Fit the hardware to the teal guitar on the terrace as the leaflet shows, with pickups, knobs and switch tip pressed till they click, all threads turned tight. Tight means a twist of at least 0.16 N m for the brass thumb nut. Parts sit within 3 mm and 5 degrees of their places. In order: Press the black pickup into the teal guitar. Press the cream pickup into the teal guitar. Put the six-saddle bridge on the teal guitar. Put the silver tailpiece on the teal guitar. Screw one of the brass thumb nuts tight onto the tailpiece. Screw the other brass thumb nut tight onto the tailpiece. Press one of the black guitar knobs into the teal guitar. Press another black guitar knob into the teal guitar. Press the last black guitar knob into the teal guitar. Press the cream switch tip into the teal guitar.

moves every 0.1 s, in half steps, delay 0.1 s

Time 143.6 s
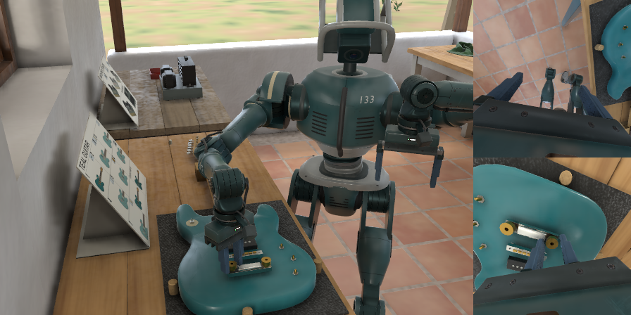C524 R494667467501600501434501425030e482627539 L597626490500600500405500531110e670582499

R500500500498392501500
R500500500497392499500
R498498501497392499500
R500498500497390499500
R500500500497390499500
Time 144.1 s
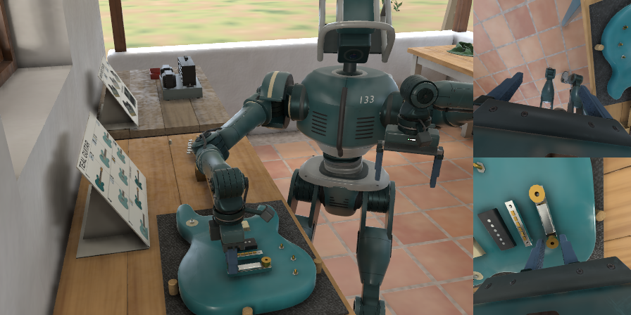C524 R494667467500600501526501403030e481624539 L597626490500600500405500531110e670582499

R500500500499390498500e500498500
R500500500500392500500
R502500499498392501500
R502498499497392499500
R500500500499390498500
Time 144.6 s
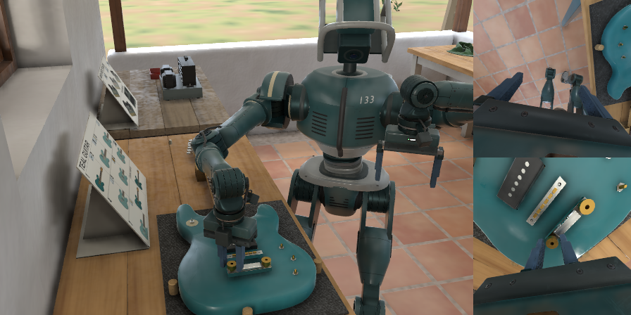C524 R494667467500600501595500468030e480623539 L597626490500600500405500531110e670582499

R498500501497390499500
R500500500497392499500
R498498501497392499500
R500500500499392498500
R500500500498392501500
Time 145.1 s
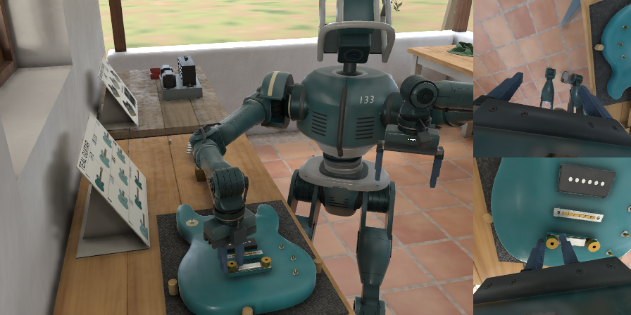C524 R494667467501600501579499561030e479621539 L597626490500600500405500531110e670582499

R502500499498390501500
R500498500499390498500
R500500500499392498500
R500500500497392499500
R500500500497392499500
